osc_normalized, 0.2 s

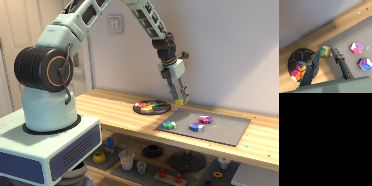R 676 -147 86, 36 -14 -92, -37 -93 -1, 48. Camera -521 -522 531, 85 41 -32, 42 -91 -5

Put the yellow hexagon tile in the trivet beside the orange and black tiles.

[-0.023, 0.164, 0.026, 0.011, -0.008, -0.302, 0.42]
